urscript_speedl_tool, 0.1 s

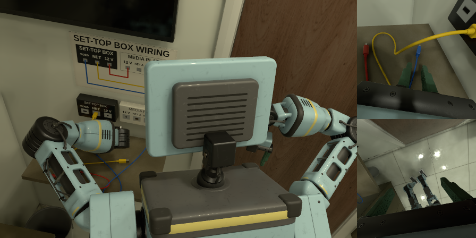R 317 768 692, 0 100 1, 97 0 -24, 110. L -257 957 876, -63 65 42, 56 1 83, 23. Base. Camera 1010, 7 66 75, 99 -11 0

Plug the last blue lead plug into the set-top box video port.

speedl(in_tool([0.000, 0.000, 0.000, 0.00, 0.00, 0.00]), a=5) # right
rq_move(0) # right
speedl(in_tool([-0.001, -0.003, 0.010, 0.00, 0.00, 0.00]), a=5) # left
rq_move(202) # left
set_base([0.000, 0.000, 0.00])
